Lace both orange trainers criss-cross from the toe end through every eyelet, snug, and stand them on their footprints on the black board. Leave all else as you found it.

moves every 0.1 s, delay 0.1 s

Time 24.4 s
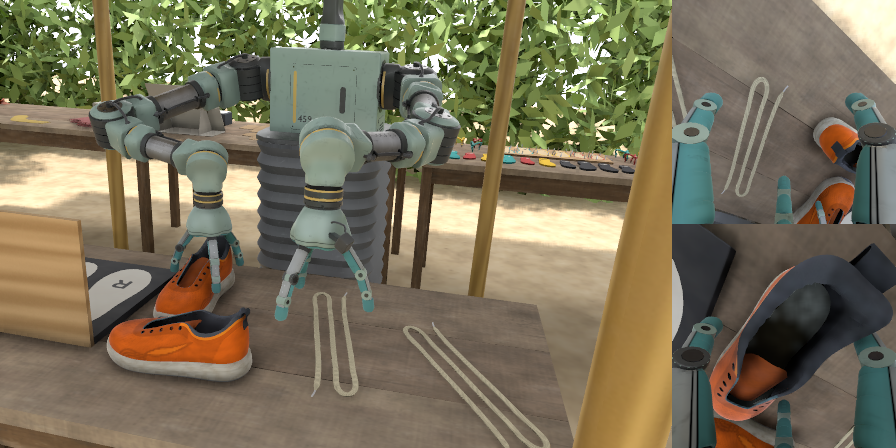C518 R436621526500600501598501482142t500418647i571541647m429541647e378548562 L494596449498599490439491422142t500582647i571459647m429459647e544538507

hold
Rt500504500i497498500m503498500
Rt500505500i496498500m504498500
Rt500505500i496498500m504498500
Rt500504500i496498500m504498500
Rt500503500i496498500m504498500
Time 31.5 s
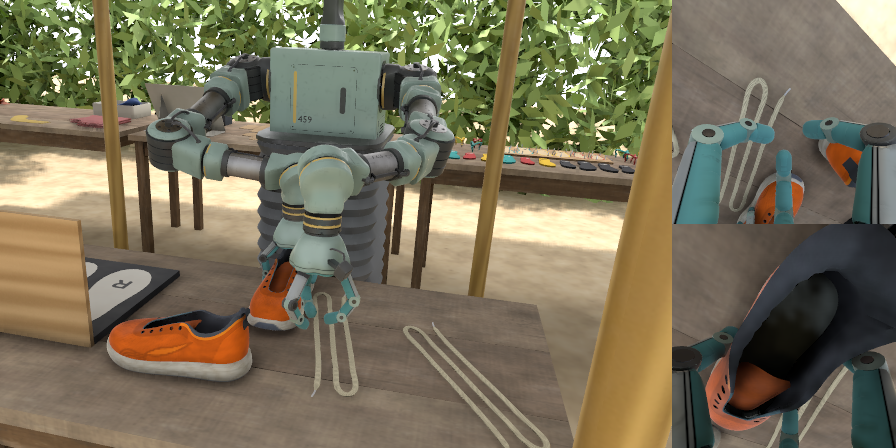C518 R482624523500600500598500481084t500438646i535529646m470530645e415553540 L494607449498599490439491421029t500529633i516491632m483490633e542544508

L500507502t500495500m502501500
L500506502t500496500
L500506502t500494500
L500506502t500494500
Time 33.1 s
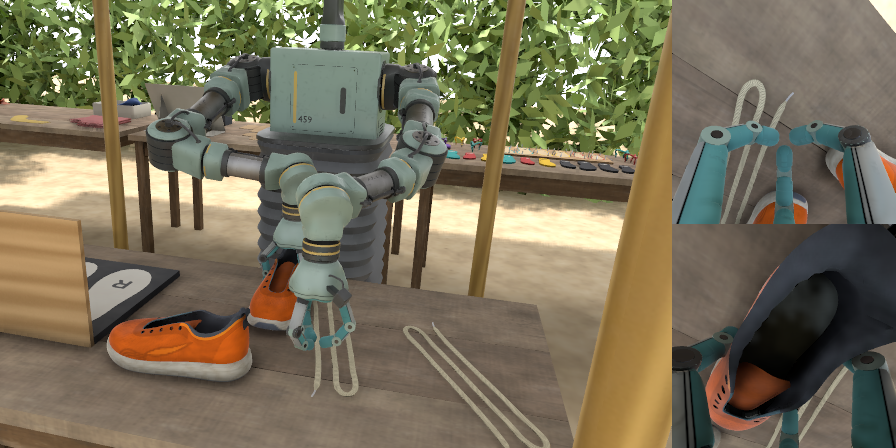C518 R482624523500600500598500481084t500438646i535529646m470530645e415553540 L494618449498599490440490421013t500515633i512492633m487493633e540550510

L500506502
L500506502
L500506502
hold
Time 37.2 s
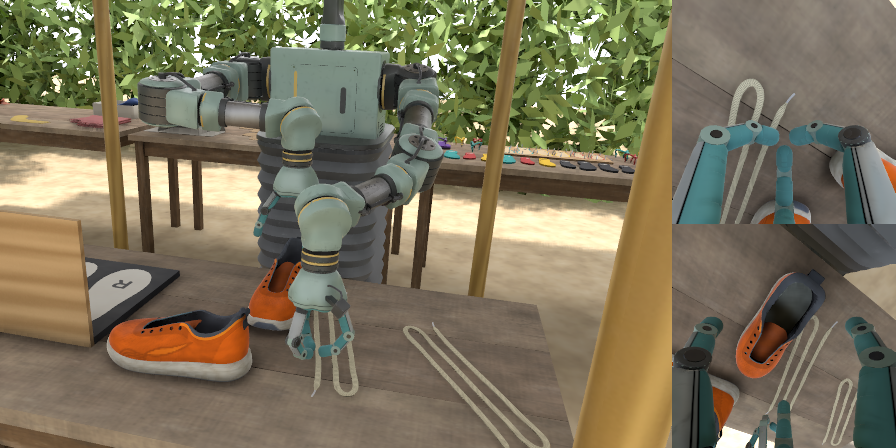C518 R481596523500600500598500481142t500418647i571541647m429541646e413531535 L494622449498599490440490421014t500515633i513493633m487493633e539552511

R500499502 L509497497489523499500e526503499
L510498498489522498500
L506498500494513499500
hold
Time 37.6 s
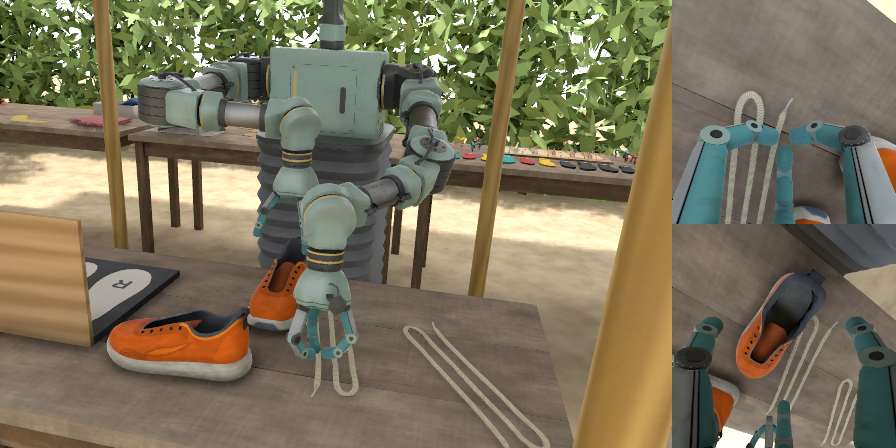C518 R481596523500600500598500481142t500418647i571541647m429541646e413531535 L496621448496598481427484434014t500515633i513493633m487493633e546552511

hold
hold
hold
hold
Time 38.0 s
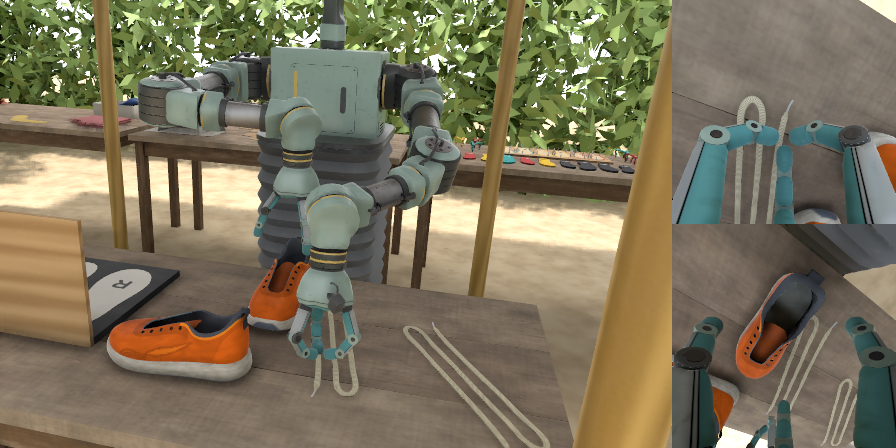C518 R481596523500600500598500481142t500418647i571541647m429541646e413531535 L496622448496598480424484437014t500515633i513493633m487493633e547552511

L498511503504491501500
L497524504508482502500
L495533506511477502500
L496526505
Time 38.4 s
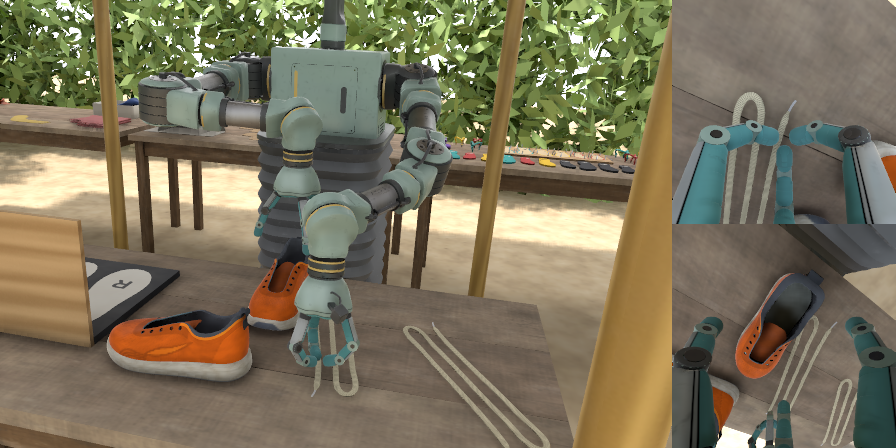C518 R482596523500600500598500481142t500418647i571541647m429541646e413531535 L496627448496599485432487428014t500515633i513493633m487493633e543554511

L498516505503492500500
L500509504
L501506504
hold
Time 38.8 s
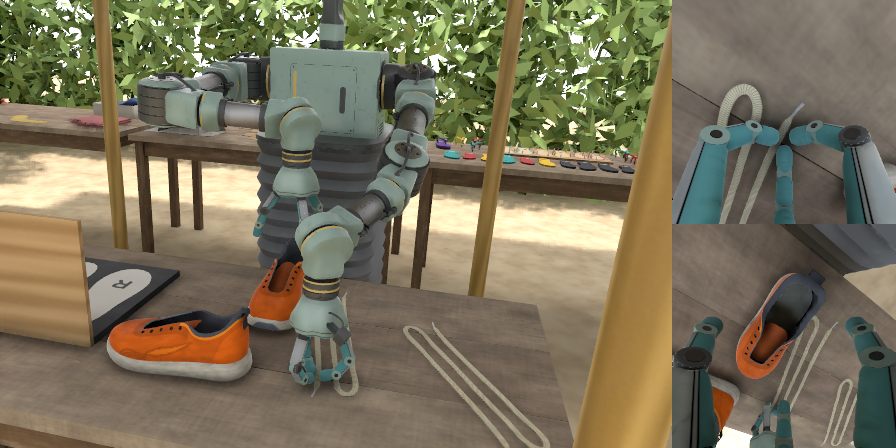C518 R481596523500600500598500481142t500418647i571541647m429541646e413531535 L495633449498599490441490420014t500515633i513493633m487493633e533556513

hold
L501498502500500500500m500499500
hold
hold
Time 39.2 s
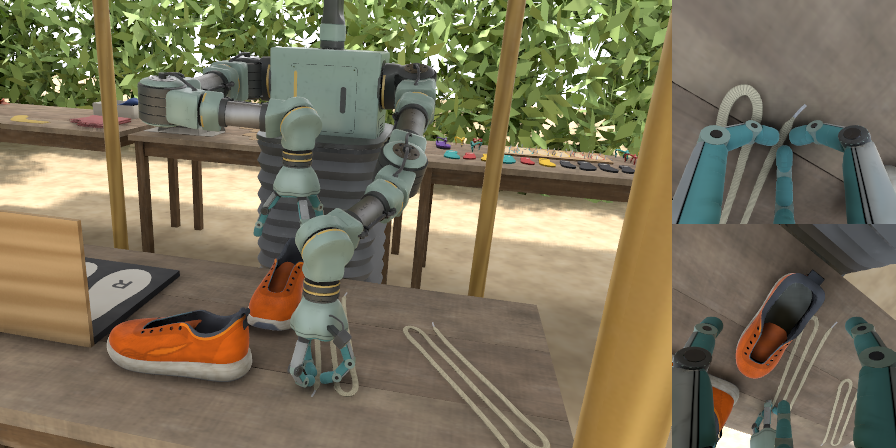C518 R481596523500600500598500481142t500418647i571541647m429541646e413531535 L495634449498599490441490420014t500515633i513493633m487493633e532556514

hold
Lt500495500i496502500m504502500
hold
Lt500495500i496502500m504503500
Lt500495500i496503500m504503500
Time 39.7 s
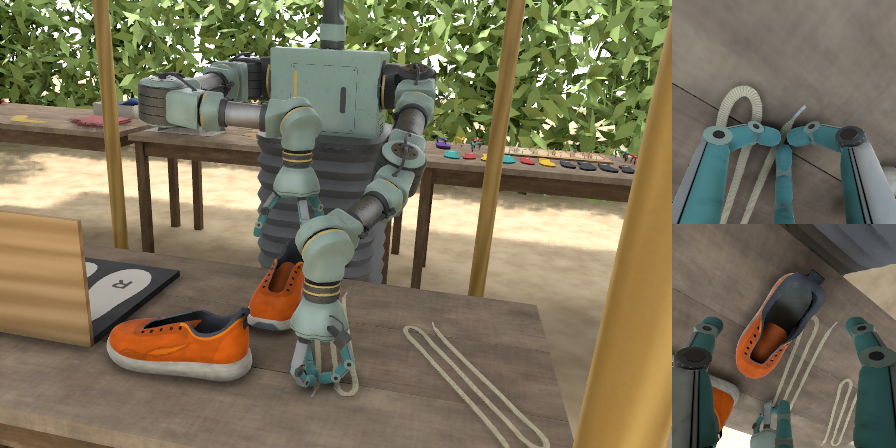C518 R481596523500600500598500481142t500418647i571541647m429541646e413531535 L495634449498599490441490420008t500512633i510494633m490494633e531556514

Lt500495500i496503500m504503500
Lt500495500i496503500m504502500
Lt500495500i495503500m505502500
Lt500494499i494503499m505503499
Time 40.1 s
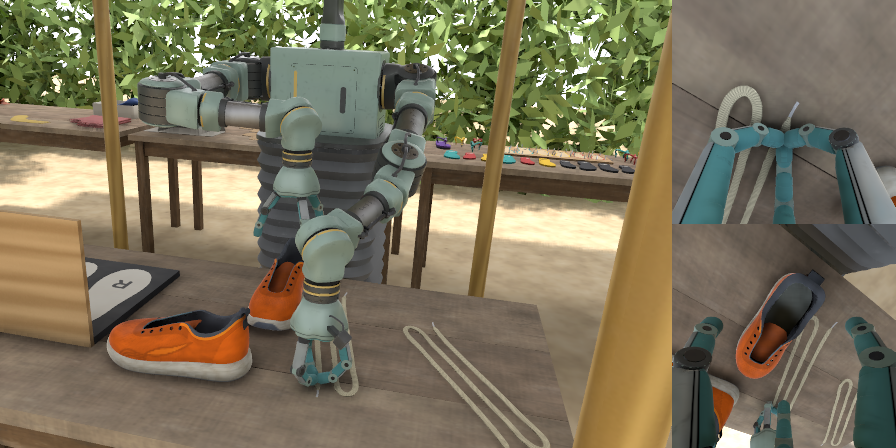C518 R481596523500600500598500481142t500418647i571541647m429541646e413531535 L495634449498599490440490420000t500507634i507496634m493496633e532556514

Lt500498499i498501499m506503499
L501500504t500495496i495503496m505503496
Lt500493495i492505494m507505494
Lt500492494i490505493m508505493
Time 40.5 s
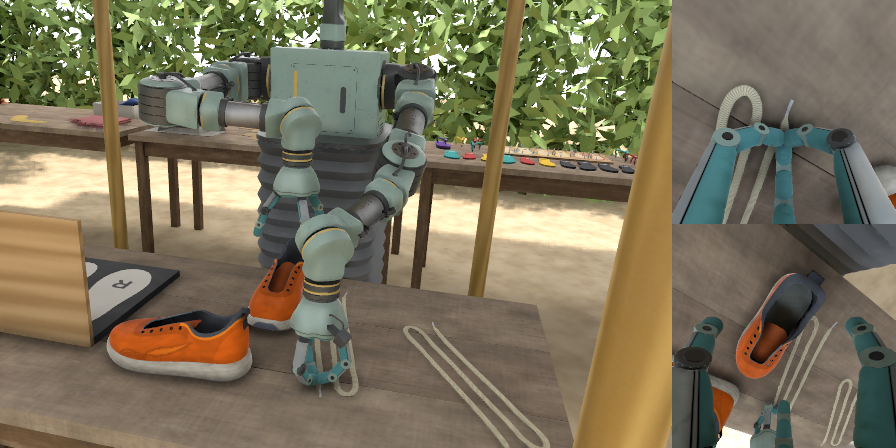C518 R481596523500600500598500481142t500418647i571541647m429541646e413531535 L495634449498599490440490420000t500506635i507496635m494496635e532556514

hold
hold
L501490507
L501481511
L501471513i491505493
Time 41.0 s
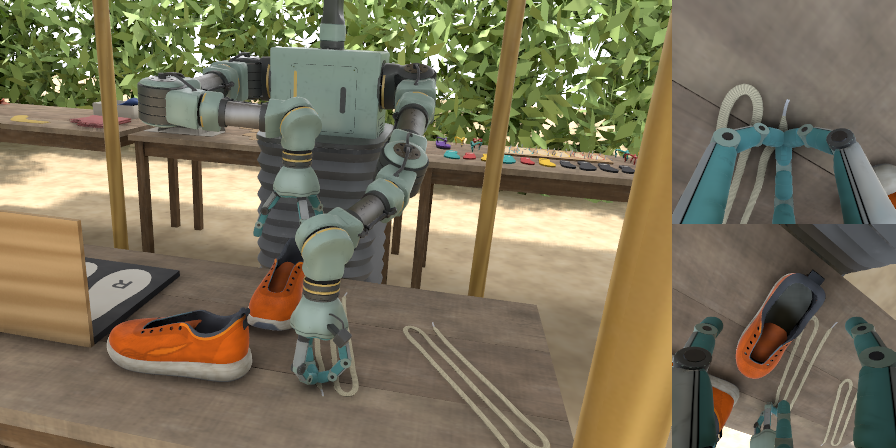C518 R481596523500600500598500481142t500418647i571541647m429541646e413531535 L495633449498599490440490420000t500506635i507496635m494496634e533556514

L501469513
L501477510
hold
hold
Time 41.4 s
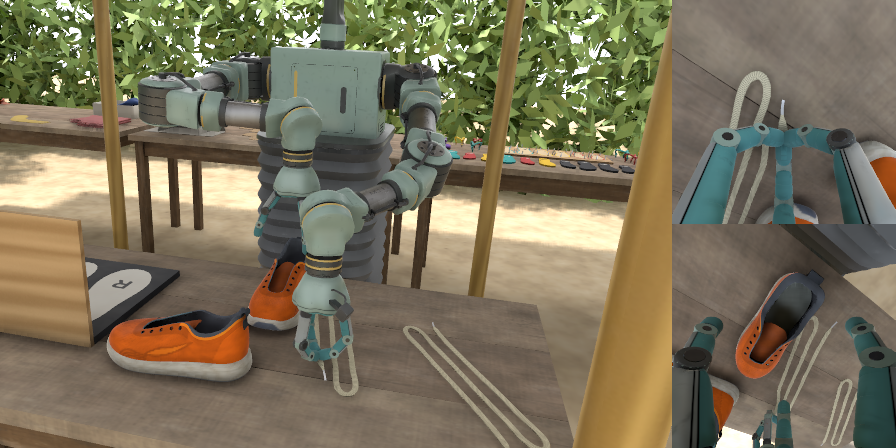C518 R482596523500600500598500481142t500418647i571541647m429541646e413531535 L496625453498599489441490420000t500506635i507496635m494496634e543554511

hold
hold
hold
hold
B496501500
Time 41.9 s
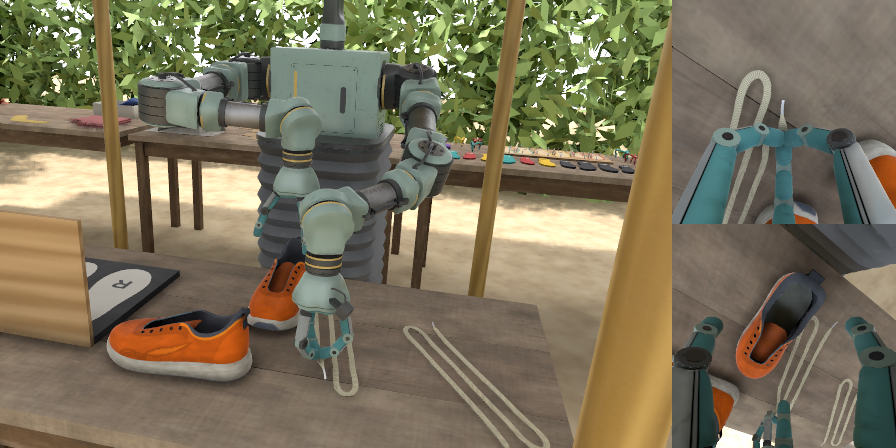C518 R481596523500600500598500481142t500418647i571541647m429541646e413531535 L496624453498599490441490420000t500506635i507496635m494496634e544554511

B485504499
B472508497
B467509496
B474507497
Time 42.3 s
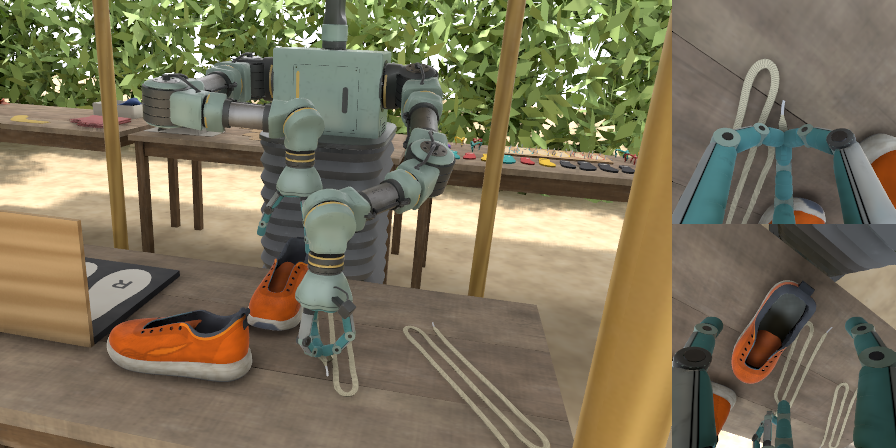C518 R484597529500600501598500480142t500418647i571541647m429541646e415531540 L497625458498599490440491421000t500506635i507496635m494496634e546554516

hold
hold
hold
hold
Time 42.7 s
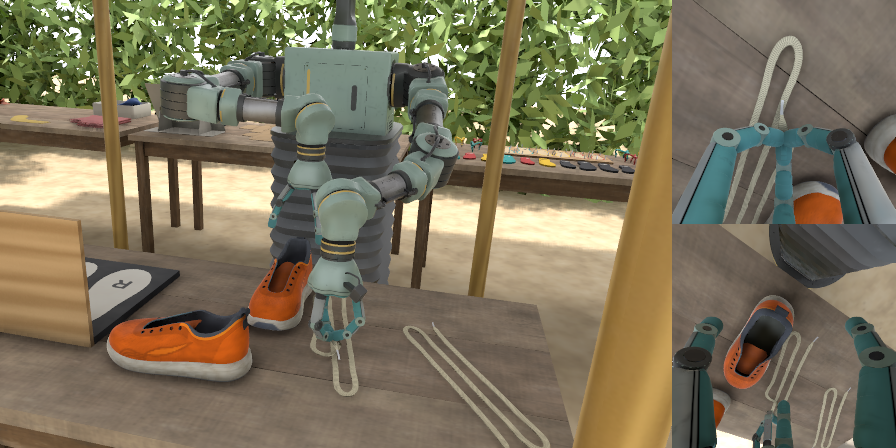C518 R487596535500600500598500480142t500418647i571541647m429541646e418531547 L501624464497599490440490421000t500506635i507496635m494496634e548554522

hold
hold
hold
hold
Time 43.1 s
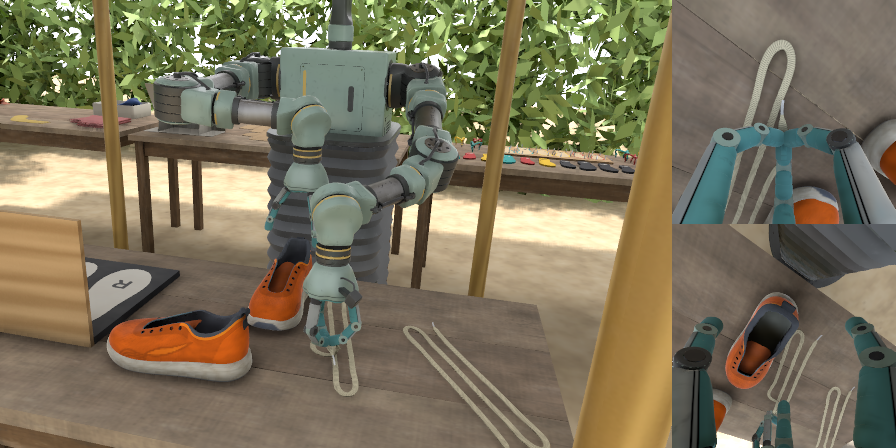C518 R486596534500600500598500480142t500418647i571541647m429541646e418531547 L500624463497599490440490421000t500506635i507496635m494496634e549554521

hold
hold
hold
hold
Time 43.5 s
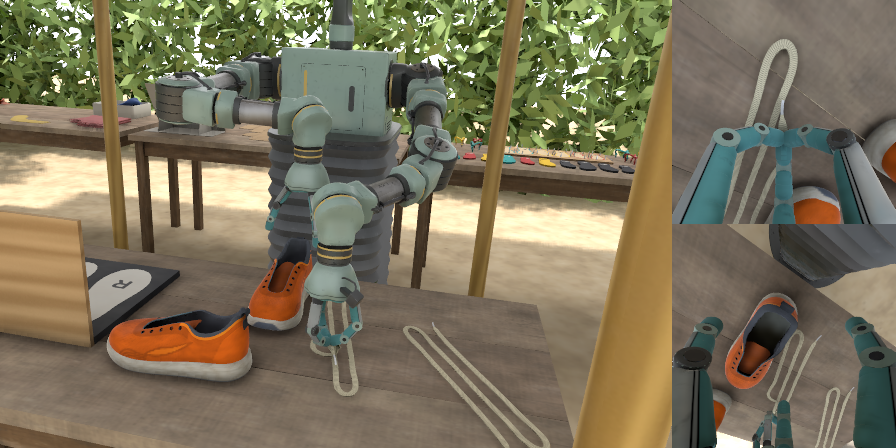C518 R486596534500600501598500480142t500418647i571541647m429541646e418531547 L500625463498599490440490421000t500506635i507496635m494496634e548554522

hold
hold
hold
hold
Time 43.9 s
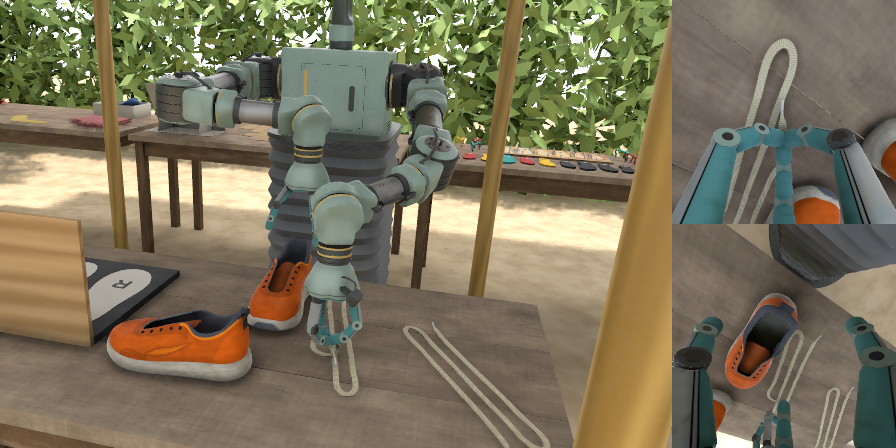C518 R486596534500600500598500480142t500418647i571541647m429541646e418531547 L500624464497599490440490421000t500506635i507496635m494496634e548554522

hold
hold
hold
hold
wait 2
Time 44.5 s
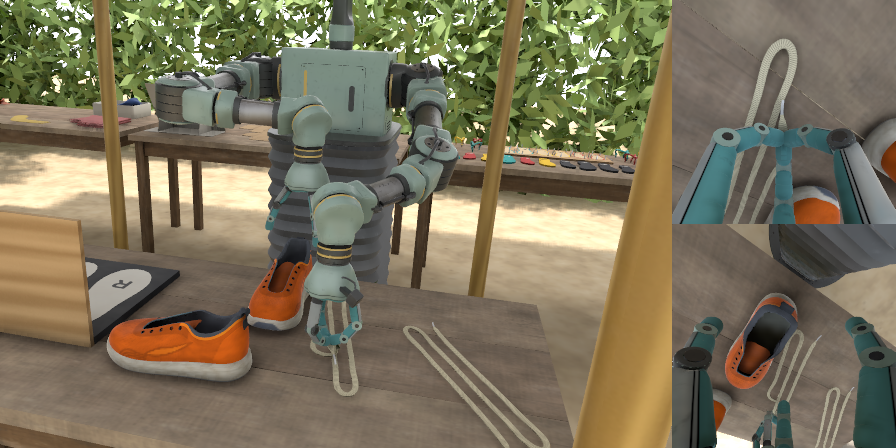C518 R486596534500600500598500480142t500418647i571541647m429541646e418531547 L500624464497599490440490421000t500506635i507496635m494496634e548554522

R497500502500499500500 L499494505500484501500
R494500504499497500500 L497489509501469502500
R491501506499496499500 L495484512501456503500
R491500507499496499500 L495483513501453504500
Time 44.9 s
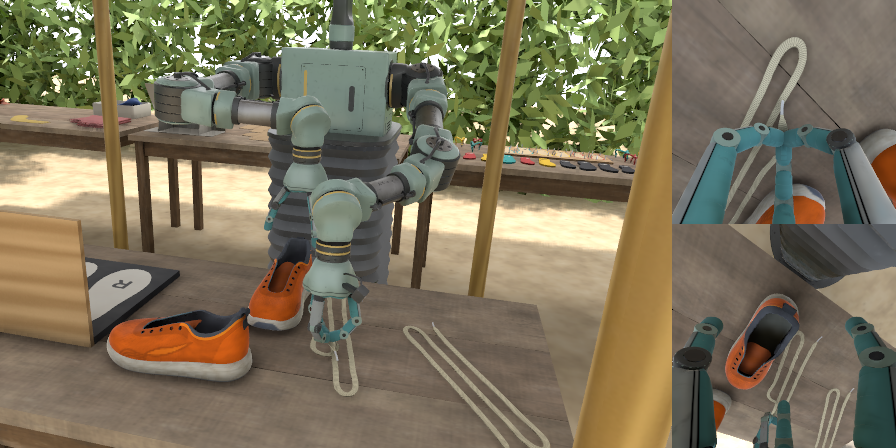C518 R485597535500600500598500482142t500418647i571541647m429541646e417531547 L499623465498599490458490410000t500506635i507496635m494496634e549554522

R491500506499496499500 L494483513501452504500
R491500506499496499500 L494485514501452504500
R491501506499496499500 L494485514501452503500
R491501506499496499500 L495486514500452503500
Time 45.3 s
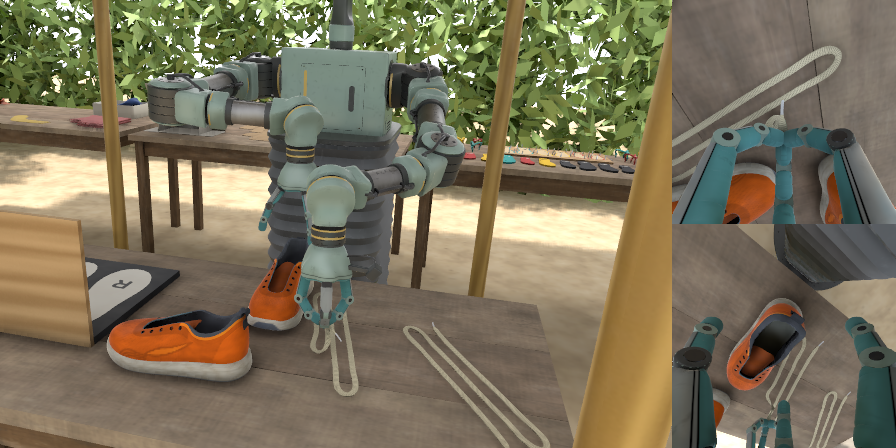C518 R482597537501600499599499487142t500418647i571541647m429541646e414532549 L497618469499600490512490401000t500506635i507496635m494496634e551552521

R491501506498496500500 L494485514500452503500e499488496
R491501506498497500500 L494486514500452503500
R492501506499496500500 L494487515500452503500
R491501506499496499500 L494487515500452503500
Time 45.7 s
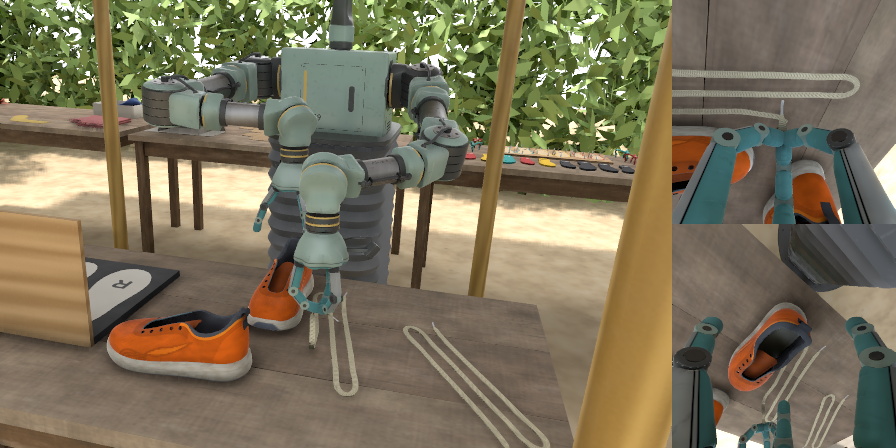C518 R479598538502600497600498491142t500418647i571541647m429541646e410533550 L496613473501600490563492423000t500506635i507496635m494496634e553548520

R491500505499496499500 L493488516500451503500
R491500506499496499500 L493488516499451504500
R491501506499496500500 L492490517499452504500
R492501506499496500500 L493491517499452503500
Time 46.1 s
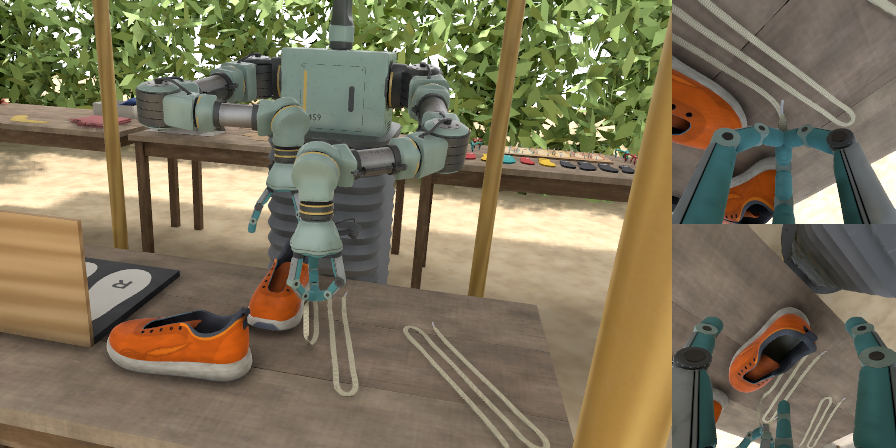C518 R476598540503600496600497496142t500418647i571541647m429541646e406535552 L493610478503600491595494468000t500506635i507496635m494496634e553544519

R492501506498496500500 L493492517499452503500
R492501506498497499500 L493493518499452503500
R491501506499496499500 L492494518499452503500
R491501506499496499500 L492495518499452503500
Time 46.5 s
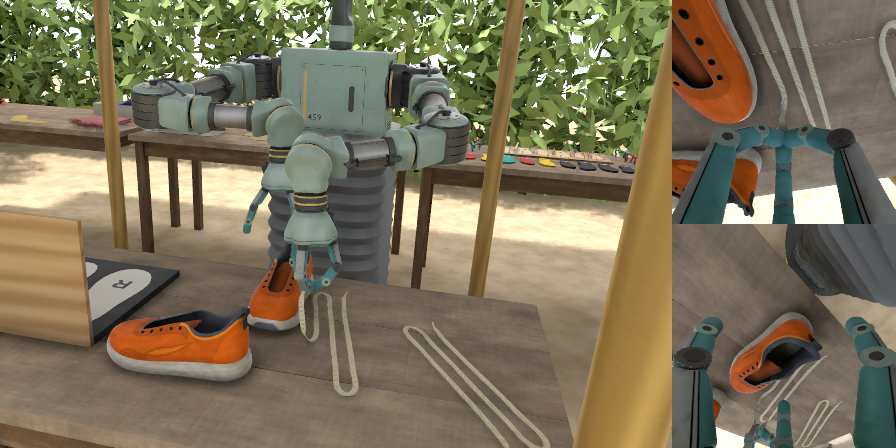C518 R474599541504600494600496500142t500418647i571541647m429541646e403536554 L491608484504600491597498523000t500506635i507496635m494496634e553540518

R491500506499496500500 L492496518498452503500
R492500506498496500500 L492498518498452503500
R492500506499496500500 L492500519497452503500
R492501506499497500500 L493501517498454503500
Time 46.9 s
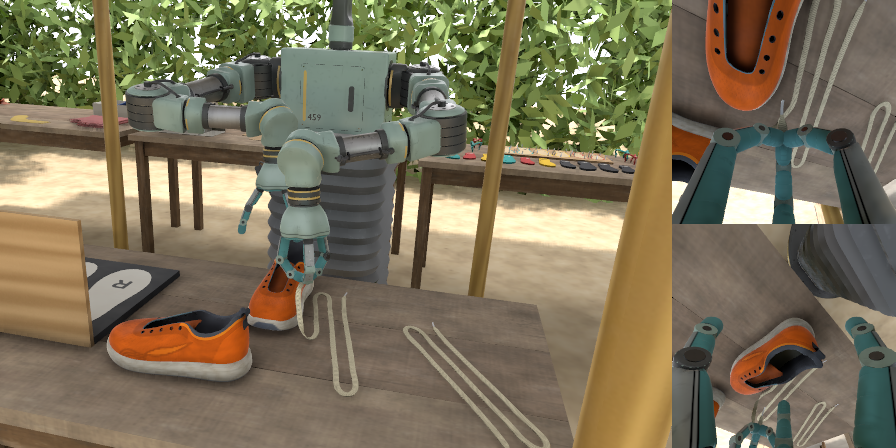C518 R471600543504600493600496505142t500418647i571541647m429541646e400537557 L488607490505600492570502571000t500506635i507496635m494496634e551536517

R494500504499498500500 L495501513498467502500
hold
hold
R501499501
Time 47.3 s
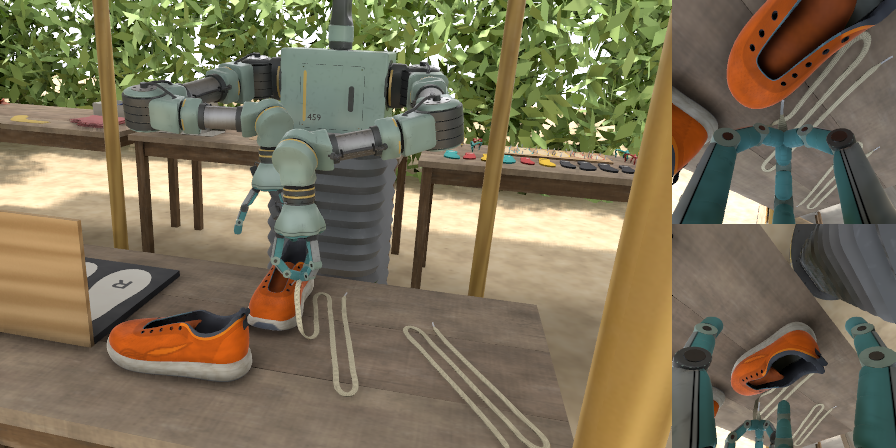C518 R469600544505600492600496508142t500418647i571541647m429541646e397538559 L487608493506599492541505591000t500506635i507496635m495496634e550534517

L501498501
hold
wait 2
L501499500
hold
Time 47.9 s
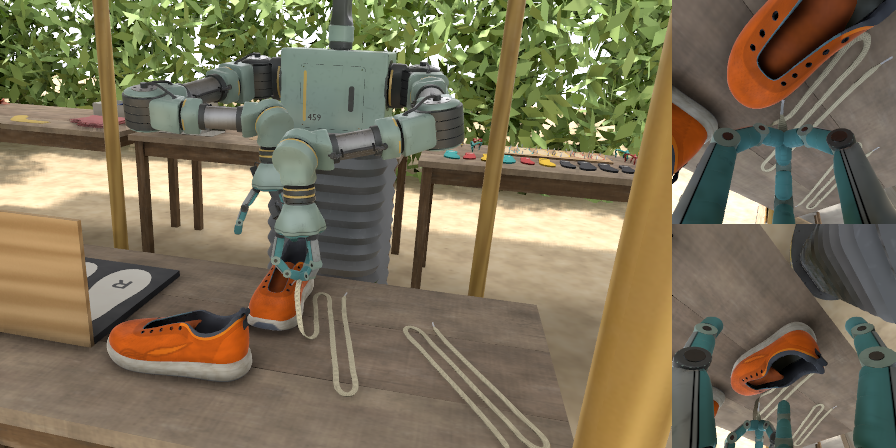C518 R469600544505600492600496508142t500418647i571541647m429541646e397538559 L487607493506599492540505591000t500506635i507496635m495496634e550534517

hold
hold
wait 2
L499501504500497500500
L499503507499494500500
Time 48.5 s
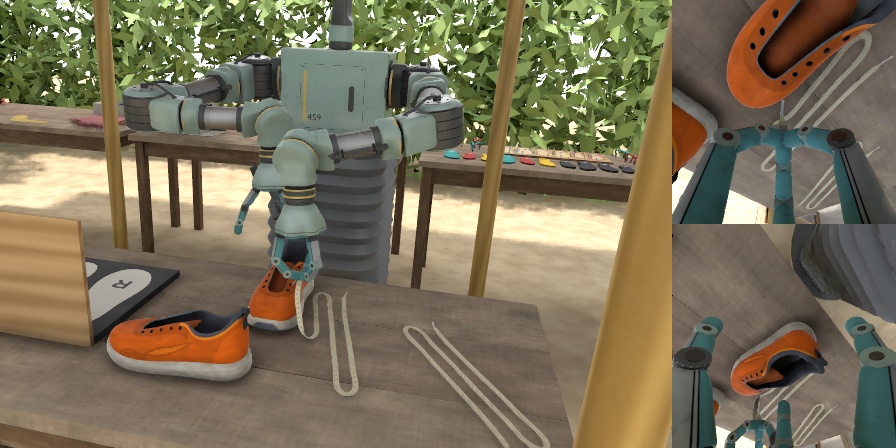C518 R469600544505600492600496508142t500418647i571541647m429541646e397538558 L487608493506599492540505591000t500506635i507496635m495496634e550534517

L498506510498492500500
L498507510498491500500
hold
L500502504
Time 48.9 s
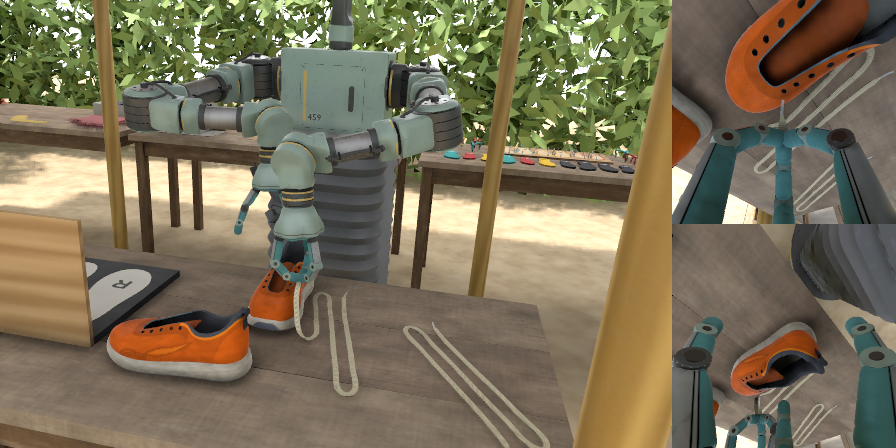C518 R469600544505600492600496508142t500418647i571541647m429541646e397538558 L486610496507599491532507595000t500506635i507496635m495496634e549534517

hold
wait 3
L500499502
L499500502
L499501503
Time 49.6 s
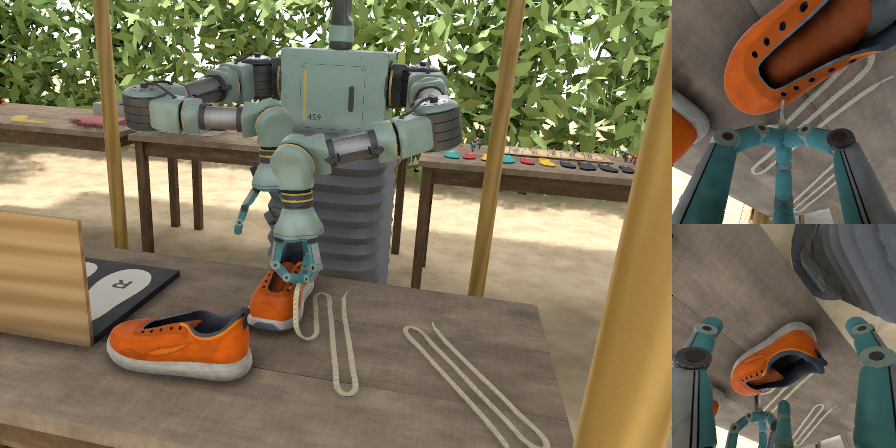C518 R469600544505600492600496508142t500418647i571541647m429541646e397538558 L486610496507599491531507595000t500506635i507496635m495496634e549535517

L499501503
L499501503
L499501503
L499502504
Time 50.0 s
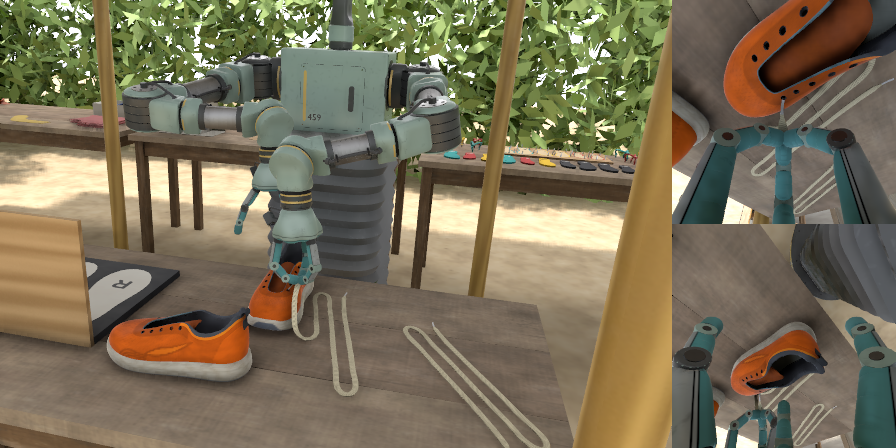C518 R469600544505600492600496508142t500418647i571541647m429541646e397538558 L486611497507599491531507595000t500506635i507496635m495496634e548535517

L499502504
L499502504
L499502503
L499501503
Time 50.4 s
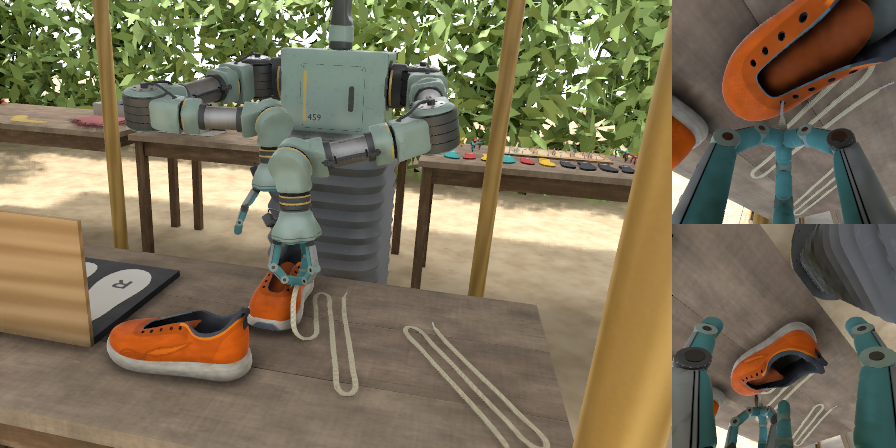C518 R469600544505600492600496508142t500418647i571541647m429541646e397538558 L485612498507599491531507595000t500506635i507496635m495496634e548536517

hold
hold
hold
R498511499500502500500e497516505 L500499501501499500500
R496524498501505499500 L500499501503498499500
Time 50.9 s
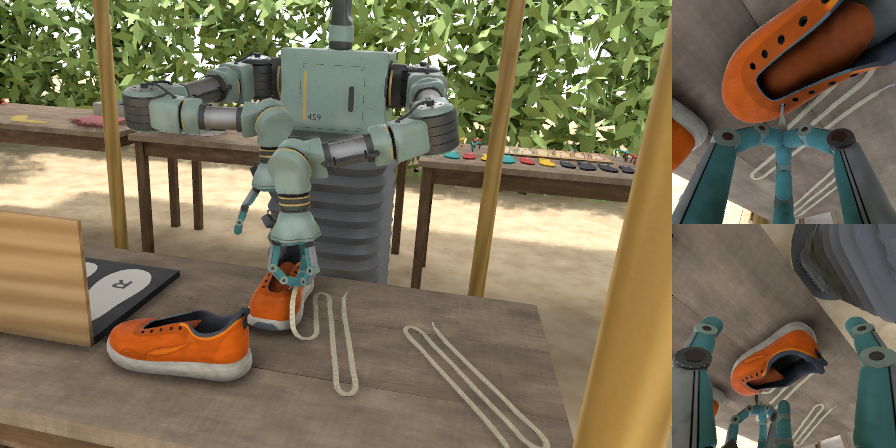C518 R469600544505600492600496508142t500418647i571541647m429541646e397538558 L485613498507599491531507595000t500506635i507496635m495496634e547536518

R496534498 L500500501504497498500
R497534499 L499500501505496498500
R499529500 L499500501505496498500
R500523501 L500500501506496498500
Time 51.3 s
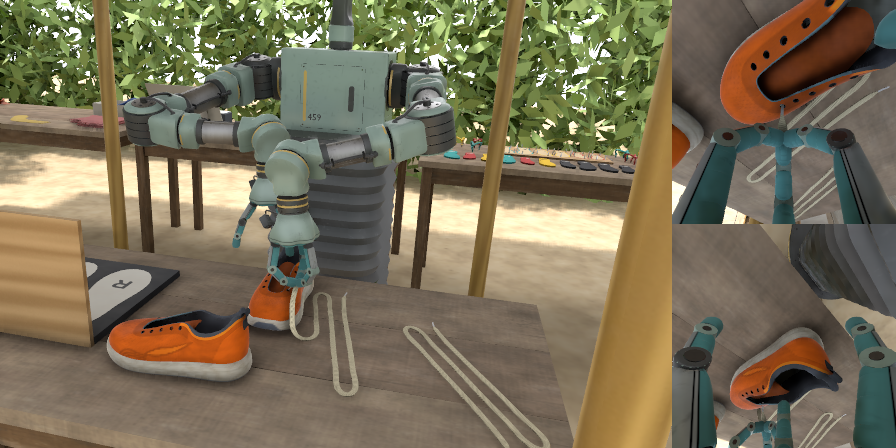C518 R468609543505600493600495503142t500418647i571541647m429541646e396547561 L484613498509599495528502596000t500506635i507496635m495496634e545536518

R501519501 L500501501506496497500
R501517502 L501501501506495497500
R501517501 L500501501506495497500
R501517501 L500501501507495497500
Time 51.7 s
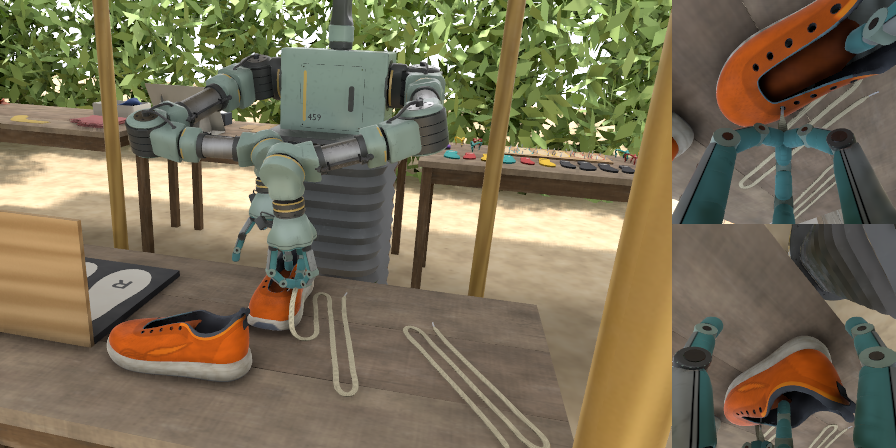C518 R467617543505600493600495503142t500418647i571541647m429541646e397553563 L484614498513599502523495597000t500506635i507496635m495496634e542537518

R501513501 L500501501508495497500
R501509501m500500501 L499502501509495497500
R501505501 L499503502509494496500
L498503503509494496500
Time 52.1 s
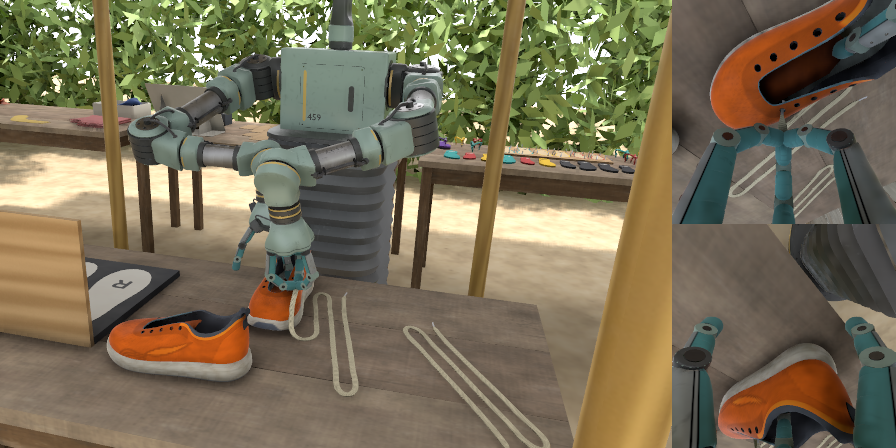C518 R467622543505600493600495503142t500418647i571541647m429541646e397557565 L484615498516598512517485598000t500506635i507496635m495496634e537538519

L499503504
L499502504
Rm500500499
L500500502500499500500
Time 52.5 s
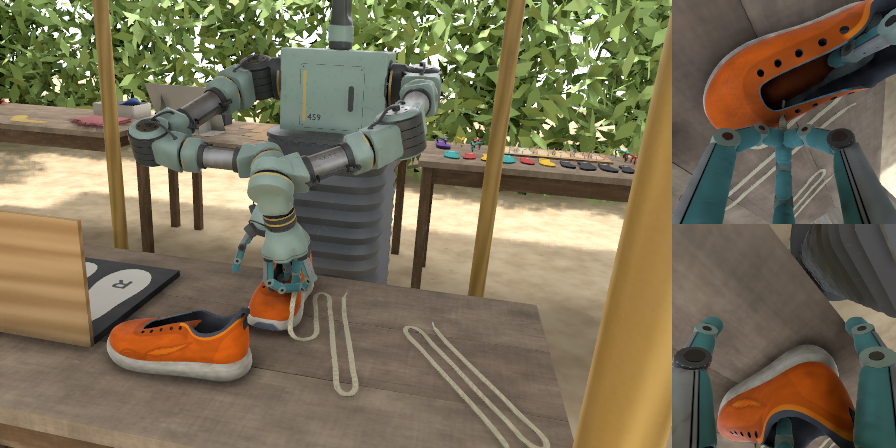C518 R467623543505600493600495503142t500418647i571541647m429541647e397557565 L483616500519596521511477597000t500506635i507496635m495496634e532540521

hold
hold
Rm500499500
hold
L501499502
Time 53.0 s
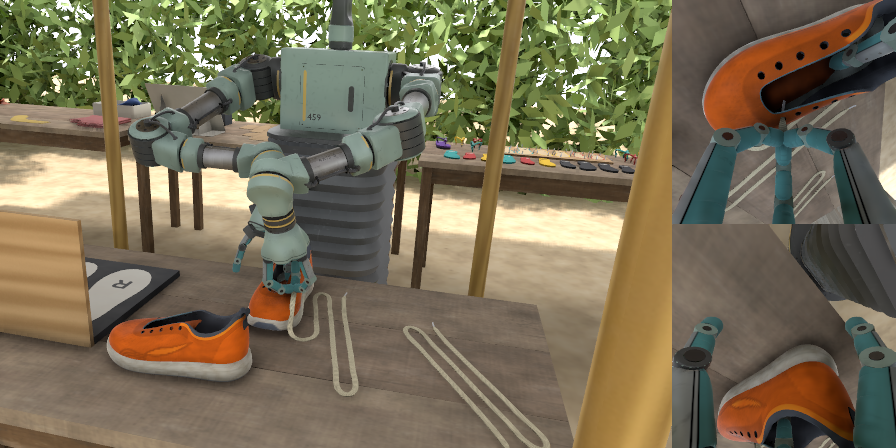C518 R467623543506600493600495503142t500418647i571541647m429541646e397557565 L483617500519596521510477597000t500506635i507496635m495496634e532540521

L500500502
L500500503
L499501503
hold
R500498500m500500501
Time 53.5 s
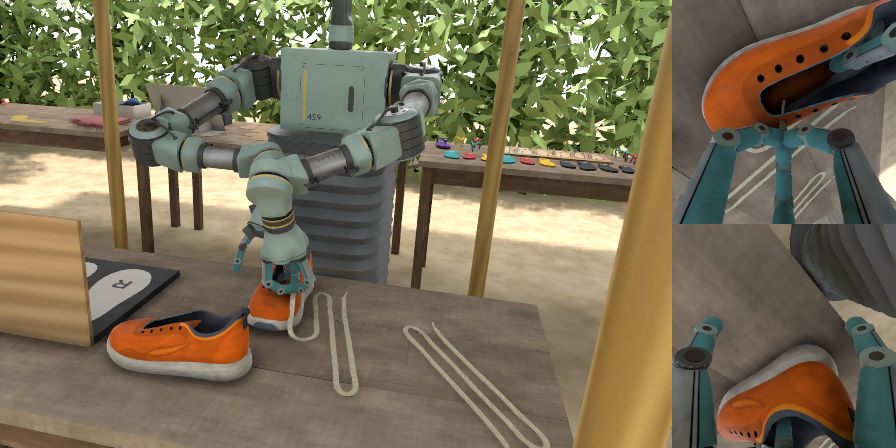C518 R467623543506600493600495503142t500418647i571541647m429541646e397557565 L483617500518596521510477597000t500506635i507496635m495496634e531540521

R500493500
R500488501
R501483501
R501482501m500499500 L500499502
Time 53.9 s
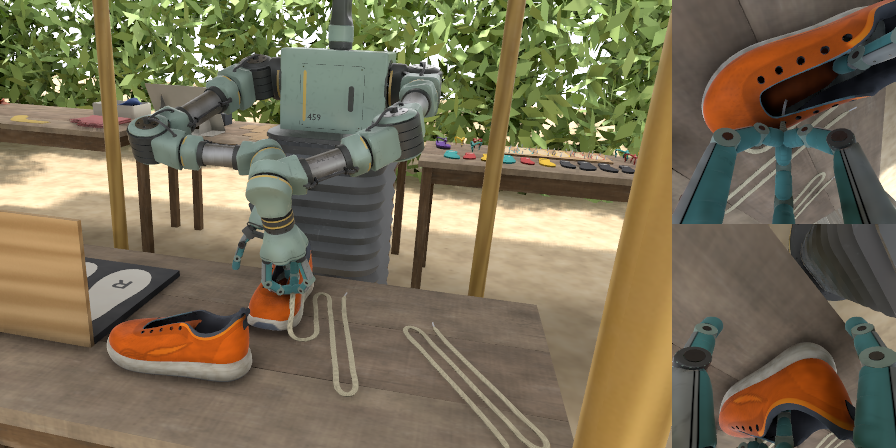C518 R467621543506600493600495504142t500418647i571541647m429541647e397556565 L483617500519596521510477597000t500506635i507496635m495496634e531540521

R501481501e500489496 L500500502
R501481501 L499501503
R501481501 L499501503
R501481501 L498501504
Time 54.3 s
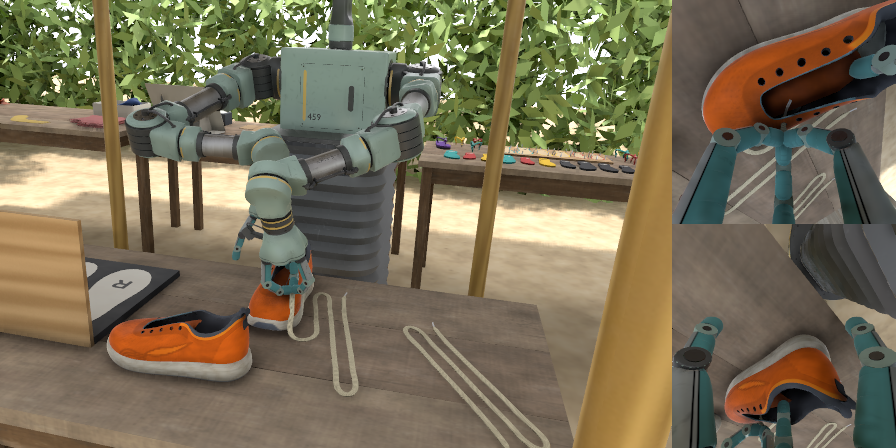C518 R467615543505600493600495503142t500418647i571541647m428541647e396552563 L482618501519596521510477597000t500506635i507496635m495496634e531540521

R501477501m501500500
R501472501
R503468502499497501500 L501499502
R506469504500495501500
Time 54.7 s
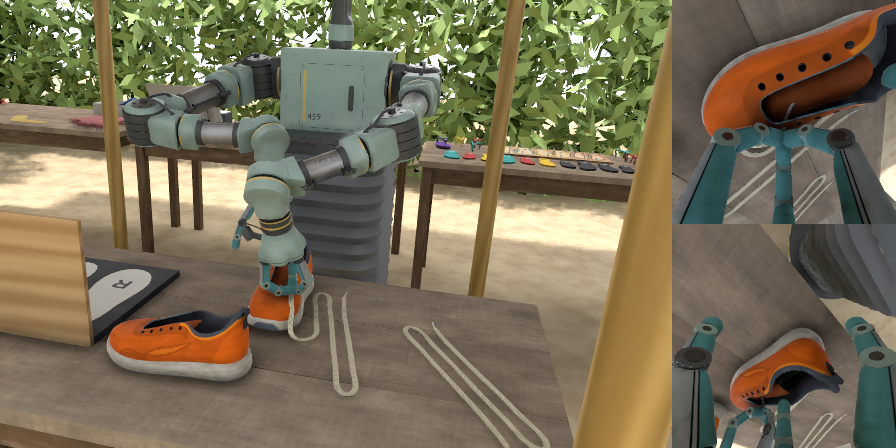C518 R467607543505600493600495503142t500418647i571541647m429540647e396546561 L482618501519596521510477597000t500506635i507496635m495496634e530541521

R506477505500495500500
hold
R502495502500499500500
hold
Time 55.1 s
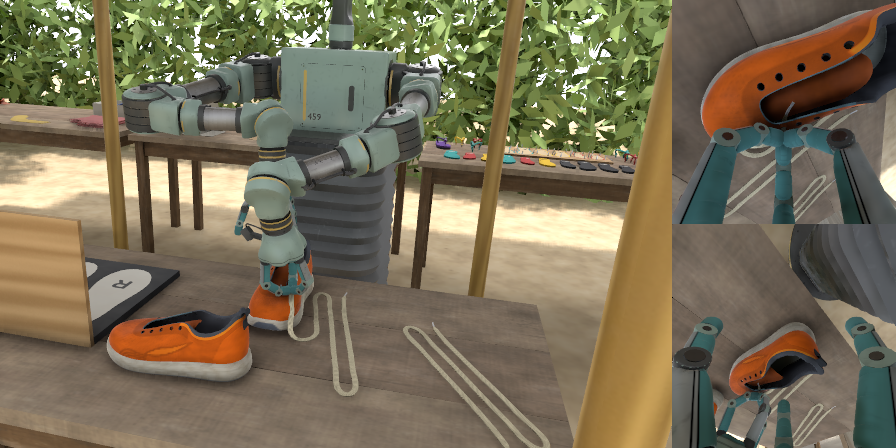C518 R469600544506600493600495508142t500418647i571541647m429540647e397539559 L482618501518596521510477597000t500506635i507496635m495496634e530541521

hold
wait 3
R502499500
hold
hold
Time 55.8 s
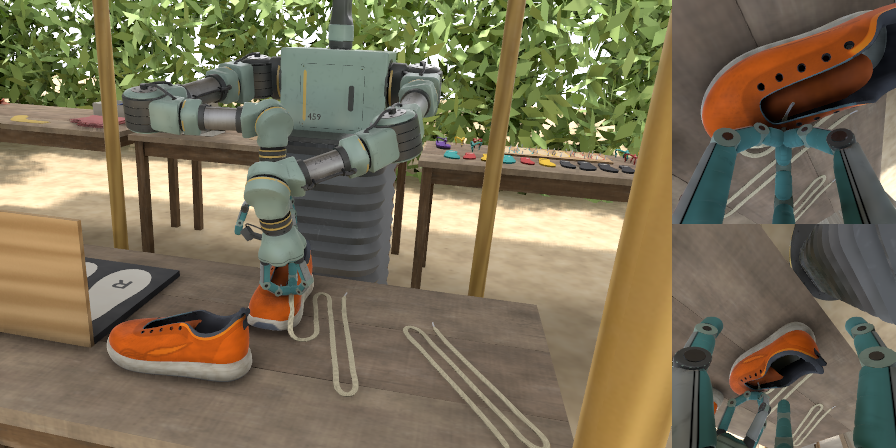C518 R469600544505600493600495508142t500418647i571541647m429540647e397538559 L482618501519596521510477597000t500506635i507496635m495496634e530541521

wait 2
L501498501t500494495i492504494m506504494
L501497500t500500496i498501495m501501496
Lt500507498i504497497m495497498
Lt500509499i506496498m493496499
Lt500507500i506496500m493496500
